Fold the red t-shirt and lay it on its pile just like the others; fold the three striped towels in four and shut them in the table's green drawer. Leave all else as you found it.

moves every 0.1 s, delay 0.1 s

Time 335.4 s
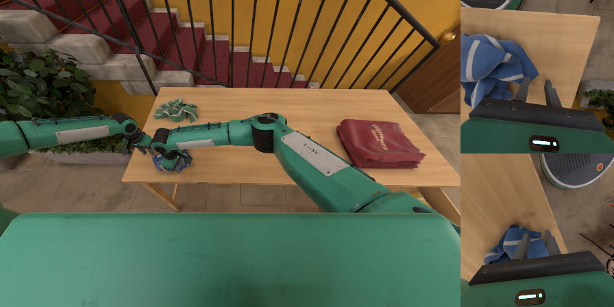C558 R438665334501600500470500405033e529588323 L394667356500600500401500514032e352561289 E500557

R499515499 L501513499
R499515499 L501512499
R499514499 L501512499
R499514498500500501500 L501512499
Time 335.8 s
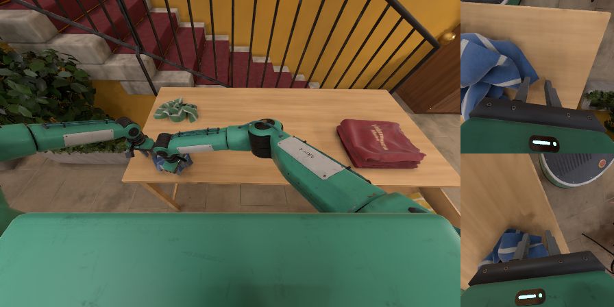C558 R438672334501600500469500405033e527591321 L394673356500600500401500514032e354564291 E500557

R499510499 L501508499
R500505499 L501505499
R500506499e494501497 L501503499
R500507499500500500492 L501503500500500500494
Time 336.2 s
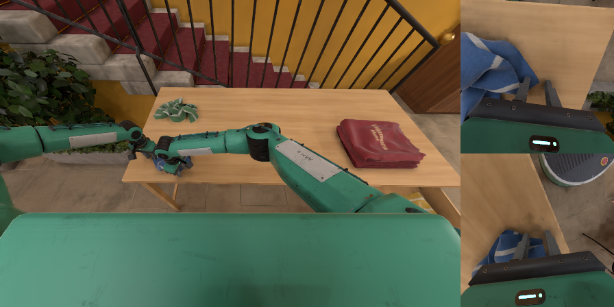C558 R437675334500600501469501405034e525594320 L394677357500600500401500514032e355567293 E500557

R500507500 L502503500
R501507501498499500493 L503503499500500500491
R502507501 L503503499
R502507501498500500494 L503503499500500501494
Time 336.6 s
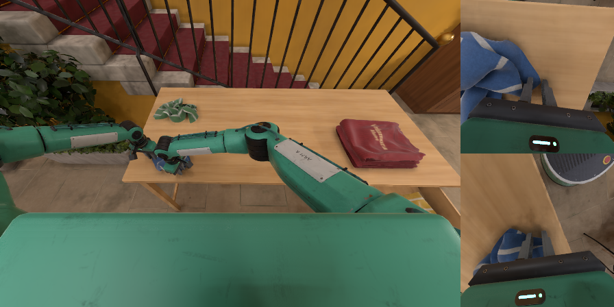C558 R436676335500600502469502405019e524593320 L395677357501600500401501514019e355567294 E500557

R502507503 L504503498
R503507502498500500495 L504503498500500500495
R503507503 L504503498
R503507502499500500495 L504503498500500500495
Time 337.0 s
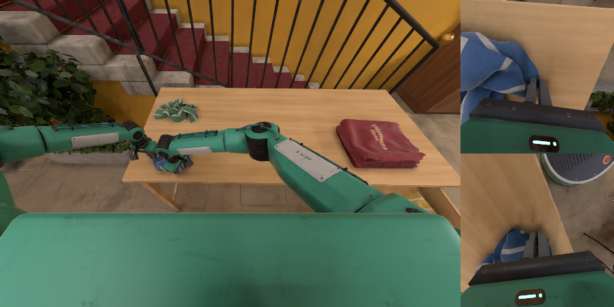C558 R437675337500600501469501405005e524593320 L396677357500600500401500514006e355567294 E500557

R503507503 L505503498
R503507502 L504503498
R503507502 L503503499
hold
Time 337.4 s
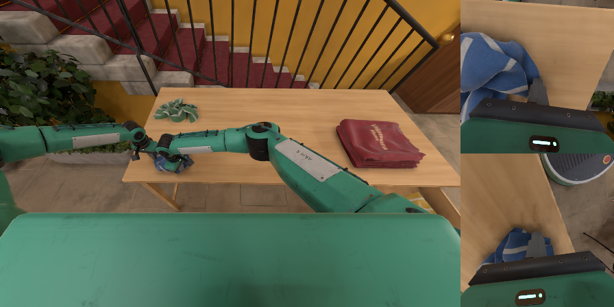C558 R437675338499600501469501405000e525593321 L397677357500600501401500514000e355567294 E500557

hold
R506499500499500499510 L501496499499500500510
R509490499499500499520 L501489499499500500515e499494500
R509483498 L501483499e497490498
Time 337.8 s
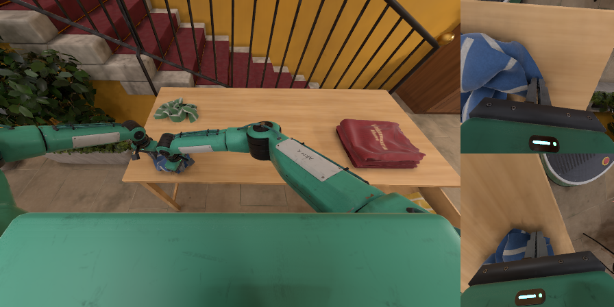C558 R439675337500600500469500405013e526593320 L398676356500600500401500514014e356567294 E500557

R508479495501501501500 L502481498501501500500
R504486494505505504500 L501486497501504500500
R499495494508509507503 L500494497500508500500
R498500494509511509500 L499498497500510500500
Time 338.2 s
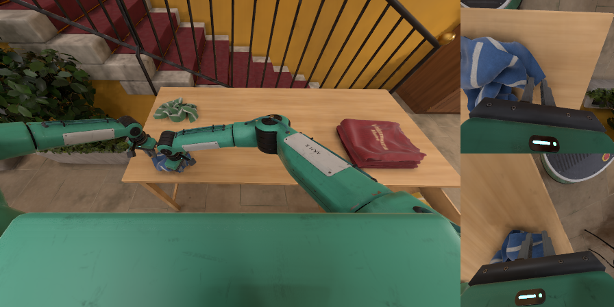C558 R440668335496600505464503407023e532590324 L398670356500600500402500518015e354563292 E500557

R497500495510512510500e510501503 L499498498500511500503
R497499495510512509500 L500497498500510500500
R498498494510512509503 L501497497500510500500
R498498494510511510500 L500498497500510500500
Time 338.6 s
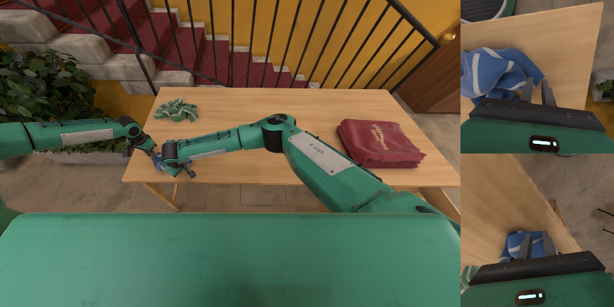C558 R439668333483596524445511417026e538591325 L397669355501600500406501535018e353563290 E500557

R498498494510511510500 L500498497500510501500
R498499494510512509500 L500497498500510501500
R499499494510512509504 L500497498500511500504
R499498494511511509500 L500498497500511500500e501497502
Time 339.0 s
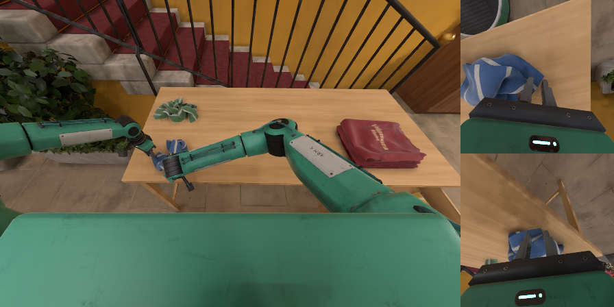C558 R437668331477589539431513429030e539594324 L397668354500600500412500548020e353562290 E500557

R499498495511511509500 L500498497500510500500
R499497494510512510500 L501497498501510500500
R499497494510512510503 L500497497500510500500
R499497494511511509500 L500497497500510500500
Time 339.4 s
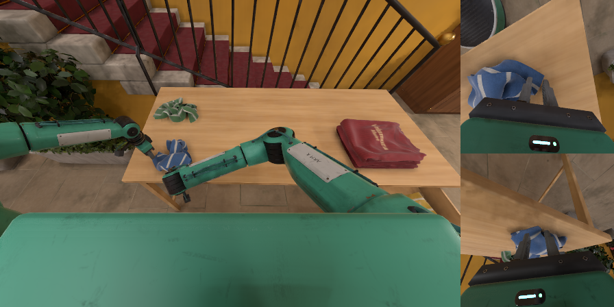C558 R437667329473576559416511447033e539602320 L397668353500600500422500563022e352561290 E500557

R499498494510511509500e491513490 L500497498500510500503
R500497494510512510500e490512489 L500497498500510500500
R500497494511512509503 L500498498500510500500
R500497494511512509500 L500498498501510500500
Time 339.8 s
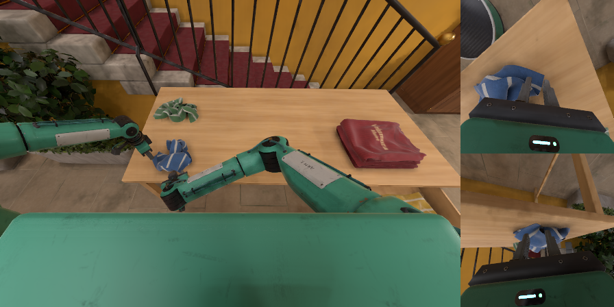C558 R436666327475562574407506464036e535608315 L396667353500600500433500574025e352561289 E500557

R500497494510511509500 L500497497501509500500
R501497496506506506500 L500497498500506500500
R501498497
hold
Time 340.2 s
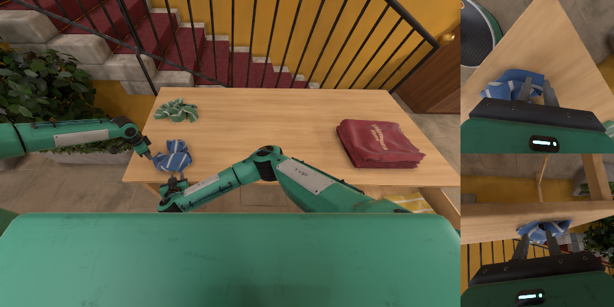C558 R436665326478553582403500474036e533612312 L396667353500600500440500580025e352561288 E500557

hold
hold
hold
L502499498
hold
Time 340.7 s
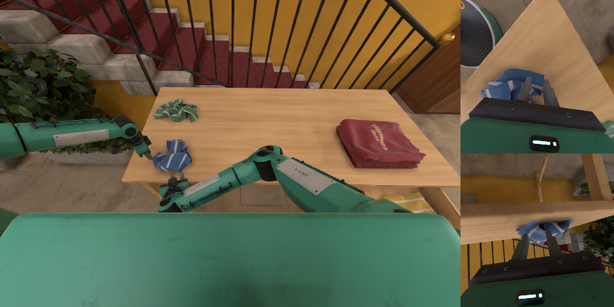C558 R436665325478553582404500474036e533612311 L396667353500600500440500580025e352561288 E500557

hold
hold
R501504503 L502504498500501500500
R501509506 L503509498500503500500
R501512508 L502511498500504500500
